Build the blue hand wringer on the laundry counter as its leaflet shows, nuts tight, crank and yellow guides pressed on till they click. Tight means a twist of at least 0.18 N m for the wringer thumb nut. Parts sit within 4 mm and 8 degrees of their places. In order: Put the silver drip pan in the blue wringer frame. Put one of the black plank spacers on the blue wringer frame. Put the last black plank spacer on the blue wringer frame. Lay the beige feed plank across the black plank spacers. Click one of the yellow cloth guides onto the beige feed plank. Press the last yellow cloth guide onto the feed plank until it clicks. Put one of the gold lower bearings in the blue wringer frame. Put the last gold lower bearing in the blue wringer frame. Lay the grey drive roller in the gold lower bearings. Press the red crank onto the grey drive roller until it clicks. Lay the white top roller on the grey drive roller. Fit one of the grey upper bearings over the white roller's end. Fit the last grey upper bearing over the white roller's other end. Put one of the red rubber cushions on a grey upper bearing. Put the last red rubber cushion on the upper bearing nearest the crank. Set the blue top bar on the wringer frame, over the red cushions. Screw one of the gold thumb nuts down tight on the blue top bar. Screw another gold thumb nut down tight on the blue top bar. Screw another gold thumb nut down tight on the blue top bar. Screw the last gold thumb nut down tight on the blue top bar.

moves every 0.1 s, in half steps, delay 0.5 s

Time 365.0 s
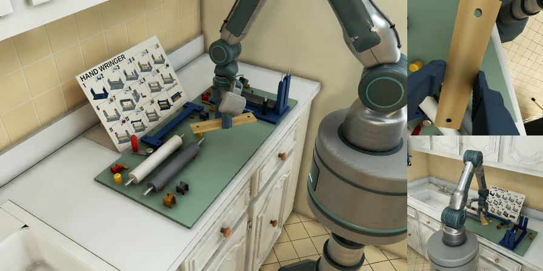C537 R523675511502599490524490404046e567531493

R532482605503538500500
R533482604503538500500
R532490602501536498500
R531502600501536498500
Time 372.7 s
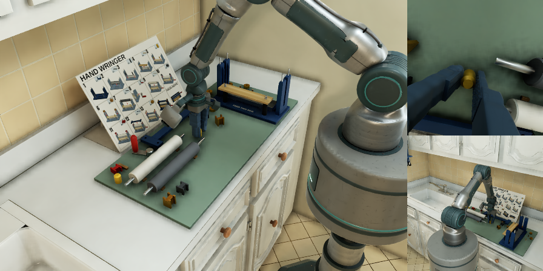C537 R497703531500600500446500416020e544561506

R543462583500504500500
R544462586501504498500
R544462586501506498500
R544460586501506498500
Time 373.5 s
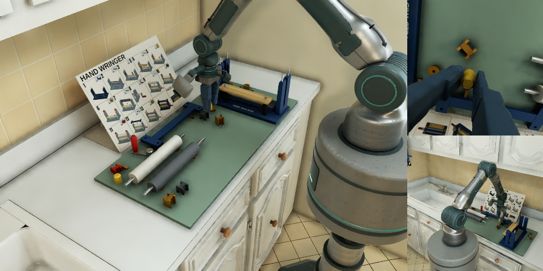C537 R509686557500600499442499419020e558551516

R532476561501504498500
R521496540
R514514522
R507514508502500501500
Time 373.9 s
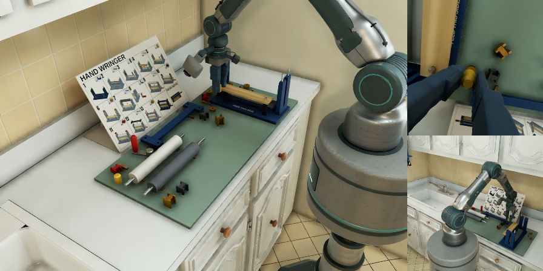C537 R518677575500600499439499421020e566550523

hold
hold
hold
R501510498
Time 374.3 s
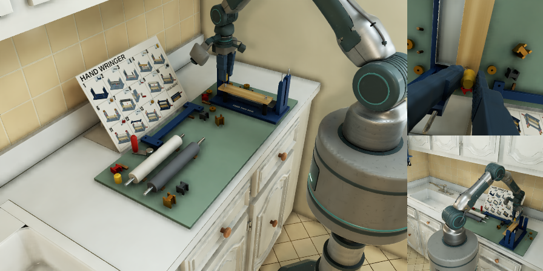C537 R523676585501600499437500422020e569552528

R503518500
R504520498
R502518497
R501518498
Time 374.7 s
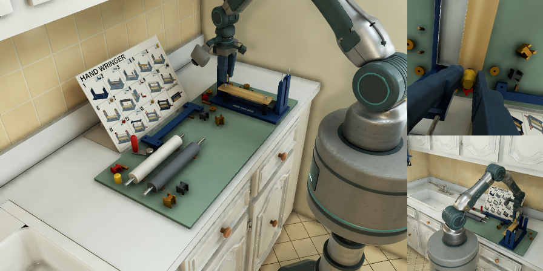C537 R523676586500600500437500422020e569552528

R501520498
R501518498
R502516497
hold
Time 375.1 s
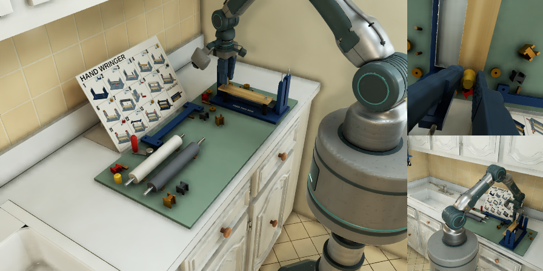C537 R523680586500600499437499422020e569554529

hold
R501504498
R501496498
R501494498
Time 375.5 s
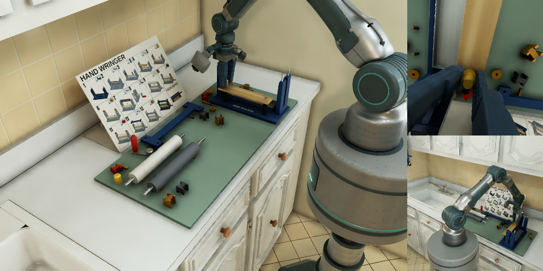C537 R523682586500600500437500422020e568556530

hold
R501494498503500500500
hold
R502500497500500500500
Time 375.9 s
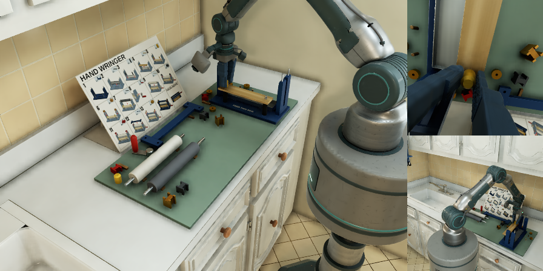C537 R523682586500600499437499422020e568556530

hold
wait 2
R502500497500500500510
R502500497500500500509
hold
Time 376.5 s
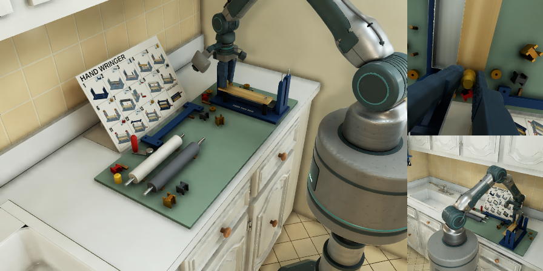C537 R523682586499600498437498422020e568556530

hold
R501498498503500500503
R500474497
R499444494503500500500
R490422483
R478418469500498500500
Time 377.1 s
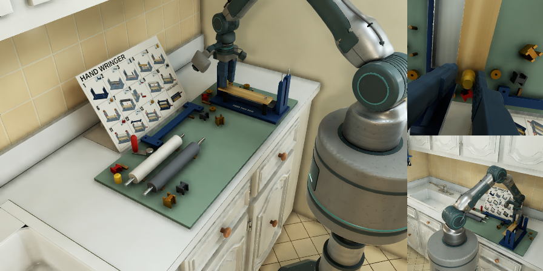C537 R523682585499600498437498422029e568556530

R462444447
R446478428498498499500
R435504416
R433514412500498500500
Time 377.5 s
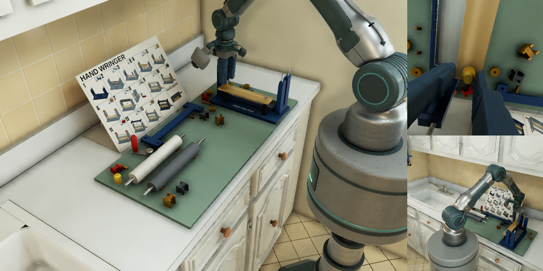C537 R523677585499600500437500422032e569552528

R435520413
R433520412500498500500
R433520412499496502500
R433520412499496502500
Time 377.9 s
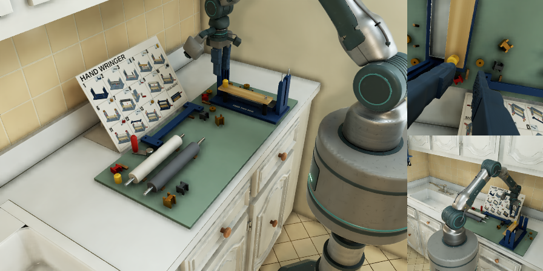C537 R513665573500600500438500421032e566545517

R435520413
R433520412499498502500
R433520412
R433520412499498502500
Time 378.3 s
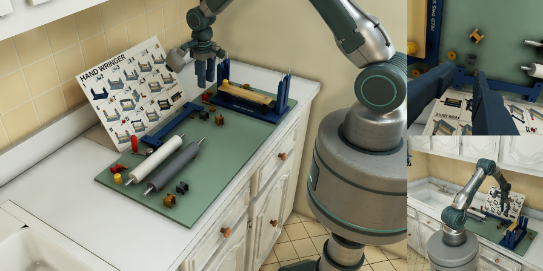C537 R499669554501600500439501420032e557547509

R433520412
R432520413499498502500
R435520413500496500500
R435520413
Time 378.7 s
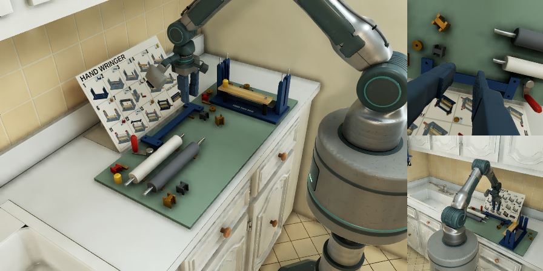C537 R486673538501600500441501420032e551549502

R433520412499498502500
R433522412499498502500
R434520415
R434520415499498502500
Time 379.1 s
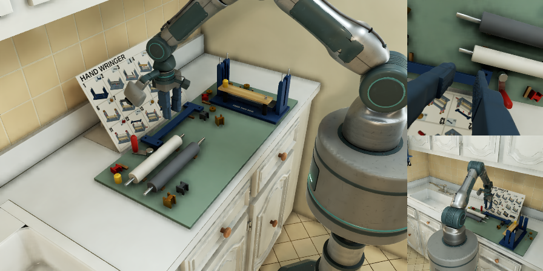C537 R469678517501600500442501419032e539557491

R434520415499496502500
R435522413
R438522418
R444522427499498502500
